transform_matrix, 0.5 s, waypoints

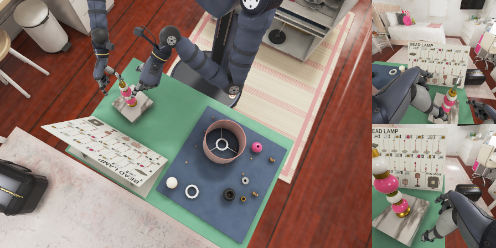R 571 -50 69, -13 56 -82, 97 23 0, 59, tips 15 -4 125, 15 97 125, 6 43 75, -10 41 66, -22 39 59. L 501 102 260, 45 -40 -80, -67 -74 0, 68, tips 15 10 124, 15 -102 125, 6 -43 74, -10 -40 66, -21 -39 60. Base. Camera 602 554 1081, -18 -24 -95, -80 60 0
right matrix: -0.191 0.973 -0.133 0.571 0.796 0.232 0.559 -0.050 0.575 0.001 -0.818 0.069; gripper: 0.059; thumb: 0.015 -0.004 0.125; index: 0.015 0.097 0.125; middle: 0.006 0.043 0.075; ring: -0.010 0.041 0.066; little: -0.022 0.039 0.059
left matrix: 0.592 -0.670 0.447 0.501 -0.538 -0.742 -0.400 0.102 0.600 -0.003 -0.800 0.260; gripper: 0.068; thumb: 0.015 0.010 0.124; index: 0.015 -0.102 0.125; middle: 0.006 -0.043 0.074; ring: -0.010 -0.040 0.066; little: -0.021 -0.039 0.060
base: 0.000 0.000 0.000

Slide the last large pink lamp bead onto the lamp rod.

right matrix: -0.191 0.973 -0.132 0.571 0.797 0.232 0.558 -0.049 0.573 0.001 -0.819 0.069; little: -0.021 0.039 0.059
left matrix: 0.330 -0.913 0.239 0.461 -0.746 -0.408 -0.527 0.221 0.578 -0.005 -0.816 0.275; gripper: 0.043; thumb: 0.015 -0.009 0.124; index: 0.015 -0.084 0.126; middle: 0.006 -0.044 0.073; little: -0.021 -0.039 0.059
